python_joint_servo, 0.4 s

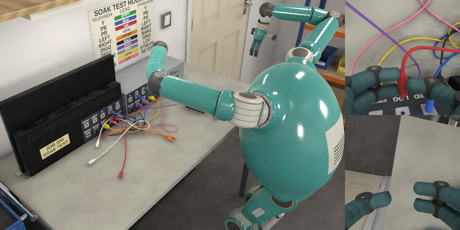R joints 107 119 -76 126 111 -88 -72, 342 -405 1051, 10 2 -99, -25 97 -1, 26, tips 0 -22 130, 12 21 131, -12 21 130. L joints 105 40 -73 72 85 -96 -40, 587 110 946, 5 14 -99, 7 99 14, 5, tips 0 12 128, 12 -10 130, -12 -11 130. Torso joints 443. Base. Camera -336 1112 1785, 52 -64 -57, -78 -63 1
right.servo_j([1.875, 2.078, -1.319, 2.196, 1.934, -1.535, -1.264])
right.gripper.move(0.026)
right.move_thumb(0.000, -0.022, 0.130)
right.move_index(0.012, 0.021, 0.131)
right.move_middle(-0.012, 0.021, 0.130)
left.servo_j([1.824, 0.695, -1.276, 1.254, 1.492, -1.671, -0.706])
left.gripper.move(0.005)
left.move_thumb(0.000, 0.012, 0.128)
left.move_index(0.012, -0.010, 0.130)
left.move_middle(-0.012, -0.011, 0.130)
torso.move(0.443)
base.move(0.000, 0.000, 0.000)

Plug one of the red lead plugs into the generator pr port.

right.servo_j([1.875, 2.078, -1.319, 2.196, 1.934, -1.534, -1.265])
right.move_index(0.012, 0.021, 0.130)
left.servo_j([1.811, 0.673, -1.281, 1.203, 1.474, -1.645, -0.735])
left.gripper.move(0.000)
left.move_thumb(0.000, 0.002, 0.122)
left.move_index(0.012, -0.001, 0.125)
left.move_middle(-0.012, -0.001, 0.125)
